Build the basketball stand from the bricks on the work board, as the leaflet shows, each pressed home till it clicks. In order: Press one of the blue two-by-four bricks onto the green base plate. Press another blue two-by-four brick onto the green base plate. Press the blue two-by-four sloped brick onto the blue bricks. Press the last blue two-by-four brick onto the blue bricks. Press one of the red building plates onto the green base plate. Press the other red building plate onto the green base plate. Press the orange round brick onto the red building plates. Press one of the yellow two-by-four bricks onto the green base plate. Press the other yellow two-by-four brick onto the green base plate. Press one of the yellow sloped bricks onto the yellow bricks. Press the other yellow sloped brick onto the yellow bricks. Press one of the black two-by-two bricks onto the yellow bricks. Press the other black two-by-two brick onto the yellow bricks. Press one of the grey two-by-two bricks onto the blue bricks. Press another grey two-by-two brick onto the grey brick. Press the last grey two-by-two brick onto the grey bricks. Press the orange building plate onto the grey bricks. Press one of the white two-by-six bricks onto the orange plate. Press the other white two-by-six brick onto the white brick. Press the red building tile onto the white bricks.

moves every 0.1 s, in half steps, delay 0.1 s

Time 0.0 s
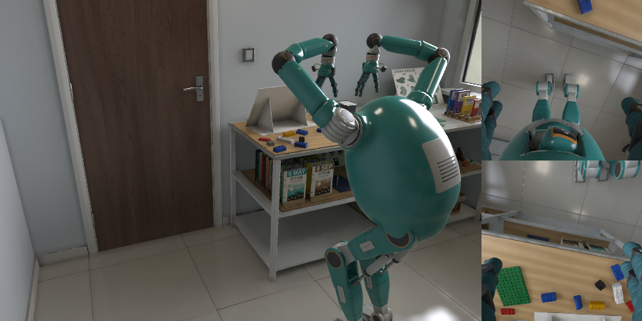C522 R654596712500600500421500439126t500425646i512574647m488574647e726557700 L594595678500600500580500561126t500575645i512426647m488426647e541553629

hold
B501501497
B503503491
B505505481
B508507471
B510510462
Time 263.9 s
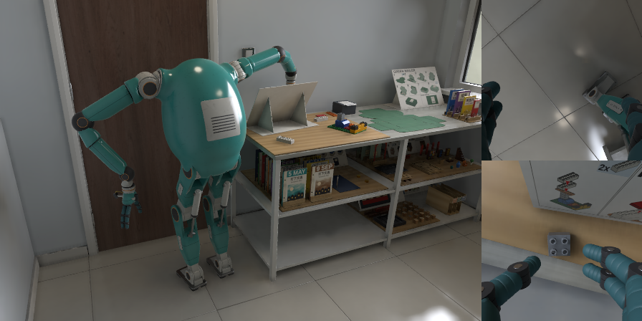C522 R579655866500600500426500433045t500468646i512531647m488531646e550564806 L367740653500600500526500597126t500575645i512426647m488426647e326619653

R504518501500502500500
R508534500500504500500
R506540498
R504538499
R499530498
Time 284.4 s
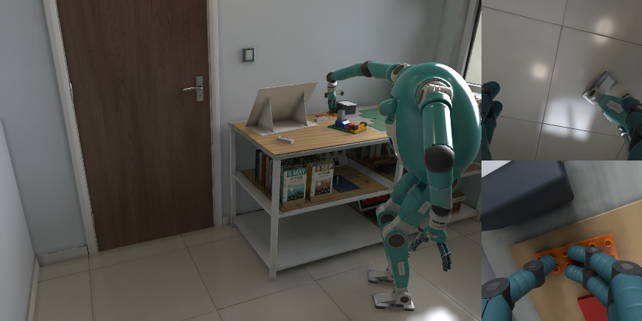C522 R652664885509598519509518402010t500485645i512514647m488510645e686586814 L694740575500600500448500585126t500575645i512426647m488426647e666619546

R503502470500500500500m500508503
R505502461m500504501
R506502457i500502500
R504502457i500501500
R504502459m500504502
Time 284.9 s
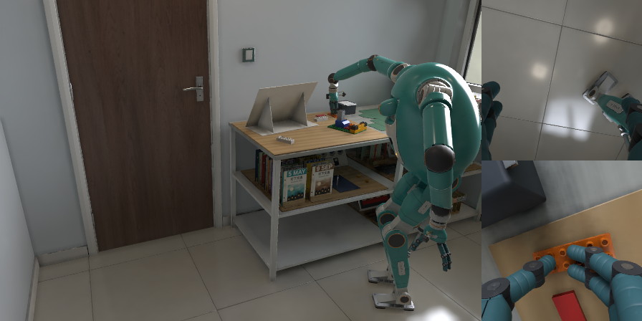C522 R653664875509598519509519402012t500485645i512514646m488514646e694578816 L694740575500600500448500585126t500575645i512426647m488426647e666619546

R505502461
R503502468
R501502477
R500496487m500505502
R501490496
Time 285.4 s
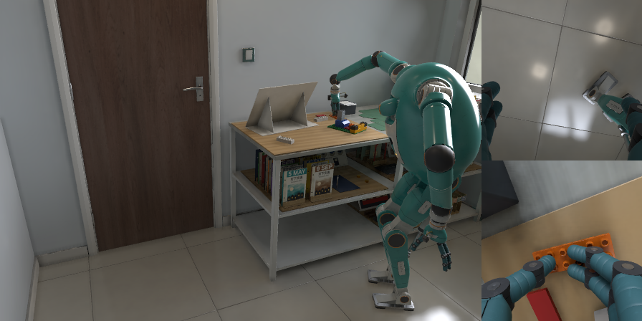C522 R653664867509598519509518402012t500485645i512514646m488514647e699572816 L694740575500600500448500585126t500575645i512426647m488426647e666619546

R500484500
R499480502m500498499
R499474502
R498472501
R500482500m500498499
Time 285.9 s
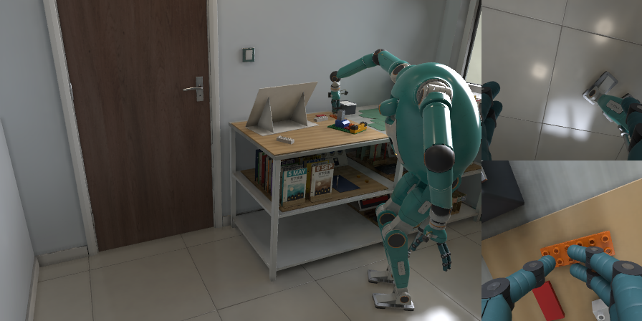C522 R653659867509598519509518402013t500485645i512514646m488516647e701570815 L694740575500600500448500585126t500575645i512426647m488426647e666619546

R500494500
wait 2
Rt500497501i500503501m500503501
Rt500483506i500517505m500517505
Rt500462506i500534505m500534505
Rt500453501i500549500m500549500
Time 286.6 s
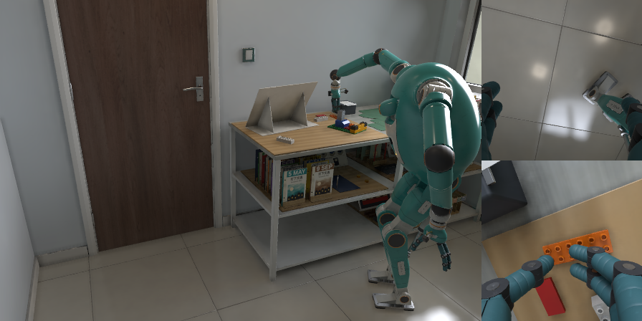C522 R653657867509598519509518402023t500480648i512519648m488520649e701569815 L694740575500600500448500585126t500575645i512426647m488426647e665619546

Rt500460495i500539496m500539496
Rt500475494i500528495m500527495
Rt500487495m500513496
Rt500494498i500506498
hold
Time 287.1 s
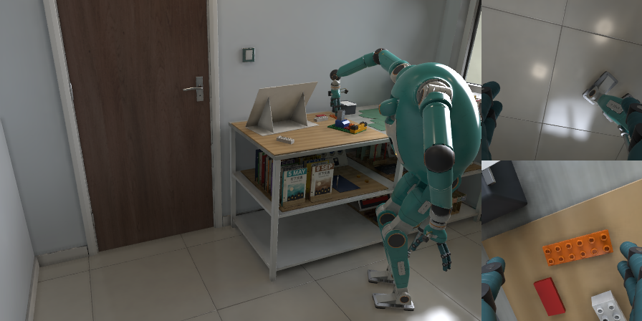C522 R653657867509598519509518402126t500427646i512573647m488572648e701569815 L694740575500600500448500585126t500575645i512426647m488426647e666619546

R500500500501504502500t500509500i500492500m500492500
R500498500499512504500t500513500i500489500m500488500
R501498498498524507500t500511500i500489500m500489500
R501496498498536509500t500508499i500490499m500490499
R501496498498546509500t500507500i500490500m500489500
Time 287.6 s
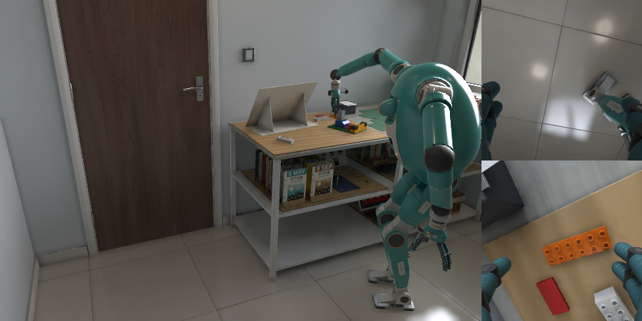C522 R653657866508598517499517402109t500436646i512563647m488562647e702569815 L694740575500600500448500585126t500575645i512426647m488426647e666619546

R501496498497552511500t500506500i500489500m500489500
R501496496495556512500t500506500i500489500m500488500
R501494498495558510500t500507500i500489498m500489496
R501496498495558510500t500508500i500489493m500488491
R501496496494556508500t500508500i500488487m500487485e495492497
